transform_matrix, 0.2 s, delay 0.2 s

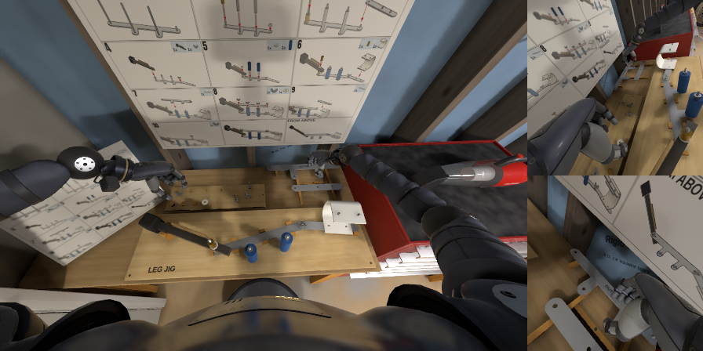R 627 -259 80, -1 9 -100, 95 32 2, 39, tips 15 21 124, 21 74 125, 4 76 125, -12 78 122, -27 80 109. L 424 259 251, -15 -20 -97, -71 70 -3, 22, tips 15 -21 125, 15 -73 126, 6 -43 74, -10 -40 66, -22 -39 59. Base. Camera 124 -3 724, 59 -3 -81, -4 -100 0
right matrix: -0.321 0.947 -0.010 0.627 0.943 0.320 0.093 -0.259 0.091 0.020 -0.996 0.080; gripper: 0.039; thumb: 0.015 0.021 0.124; index: 0.021 0.074 0.125; middle: 0.004 0.076 0.125; ring: -0.012 0.078 0.122; little: -0.027 0.080 0.109
left matrix: -0.688 -0.710 -0.153 0.424 -0.681 0.704 -0.201 0.259 0.250 -0.034 -0.968 0.251; gripper: 0.022; thumb: 0.015 -0.021 0.125; index: 0.015 -0.073 0.126; middle: 0.006 -0.043 0.074; ring: -0.010 -0.040 0.066; little: -0.022 -0.039 0.059
base: 0.000 0.000 0.000

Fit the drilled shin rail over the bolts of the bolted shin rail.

right matrix: -0.032 0.999 0.025 0.691 0.995 0.030 0.091 -0.242 0.090 0.028 -0.996 0.049; gripper: 0.045; thumb: 0.015 0.017 0.124; index: 0.021 0.077 0.125; middle: 0.004 0.077 0.125; ring: -0.013 0.078 0.122
left matrix: -0.688 -0.710 -0.153 0.424 -0.681 0.704 -0.202 0.259 0.251 -0.035 -0.967 0.251; thumb: 0.015 -0.020 0.125; index: 0.015 -0.072 0.126; little: -0.021 -0.039 0.059
